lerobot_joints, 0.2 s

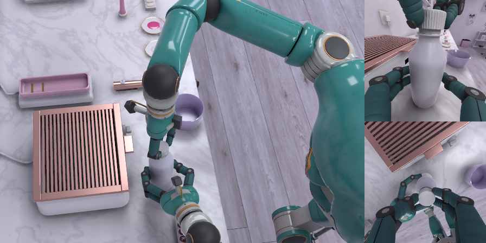R joints 127 58 -73 98 -74 97 7, 509 -102 164, -1 0 -100, -47 -88 0, 23, tips 0 -19 145, 12 21 146, -12 21 146. L joints 85 53 -66 113 -125 13 -74, 507 -99 65, 27 -93 -27, -96 -28 0, 52, tips 0 36 145, 12 -32 146, -12 -33 146. Torso joints 345. Camera 609 623 1278, -12 -58 -81, -99 15 4
{"right_j1.pos": 127.3, "right_j2.pos": 58.4, "right_j3.pos": -73.2, "right_j4.pos": 97.6, "right_j5.pos": -74.0, "right_j6.pos": 97.2, "right_j7.pos": 7.1, "right_grip.pos": 18, "right_thumb_x.pos": 0.0, "right_thumb_y.pos": -19.4, "right_thumb_z.pos": 145.2, "right_index_x.pos": 11.5, "right_index_y.pos": 20.7, "right_index_z.pos": 146.3, "right_middle_x.pos": -11.5, "right_middle_y.pos": 21.2, "right_middle_z.pos": 146.1, "left_j1.pos": 85.4, "left_j2.pos": 53.3, "left_j3.pos": -66.3, "left_j4.pos": 112.9, "left_j5.pos": -125.5, "left_j6.pos": 13.3, "left_j7.pos": -74.3, "left_grip.pos": 41, "left_thumb_x.pos": 0.0, "left_thumb_y.pos": 36.5, "left_thumb_z.pos": 145.1, "left_index_x.pos": 11.5, "left_index_y.pos": -31.9, "left_index_z.pos": 146.3, "left_middle_x.pos": -11.5, "left_middle_y.pos": -32.7, "left_middle_z.pos": 146.2, "t1.pos": 344.7}

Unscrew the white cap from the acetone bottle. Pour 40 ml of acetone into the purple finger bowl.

{"right_j1.pos": 125.8, "right_j2.pos": 57.8, "right_j3.pos": -70.9, "right_j4.pos": 97.8, "right_j5.pos": -75.0, "right_j6.pos": 98.7, "right_j7.pos": -19.1, "right_grip.pos": 7, "right_thumb_x.pos": 0.0, "right_thumb_y.pos": 7.6, "right_thumb_z.pos": 132.0, "right_index_x.pos": 11.5, "right_index_y.pos": 0.3, "right_index_z.pos": 139.0, "right_middle_x.pos": -11.5, "right_middle_y.pos": 0.2, "right_middle_z.pos": 138.8, "left_j1.pos": 85.5, "left_j2.pos": 53.3, "left_j3.pos": -66.6, "left_j4.pos": 112.7, "left_j5.pos": -125.2, "left_j6.pos": 13.0, "left_j7.pos": -74.3, "left_grip.pos": 29, "left_thumb_x.pos": 0.0, "left_thumb_y.pos": 7.9, "left_thumb_z.pos": 136.4, "left_index_x.pos": 11.5, "left_index_y.pos": -8.4, "left_index_z.pos": 140.3, "left_middle_x.pos": -11.5, "left_middle_y.pos": -9.1, "left_middle_z.pos": 140.3, "t1.pos": 345.1}
